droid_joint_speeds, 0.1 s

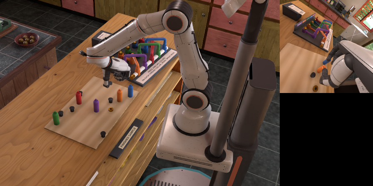R joints 4 14 118 -62 81 112, 475 -166 131, 1 -3 -100, -45 -89 2, 20, tips 24 37 155, 24 96 157, 9 62 105, -14 57 94, -30 55 85. Torso joints 575. Base. Camera 84 1125 1234, 15 -74 -65, -97 -23 5

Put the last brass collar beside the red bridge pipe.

[-0.36, 0.33, 0.01, 0.18, -0.03, 0.47, 0.86, 0.000, 0.000, 0.000, 0.000, 0.000, 0.000, 0.000, 0.000, 0.000, 0.000, 0.000, 0.000, 0.000, 0.000, 0.000, 0.000, 0.000, 0.000, 0.00]
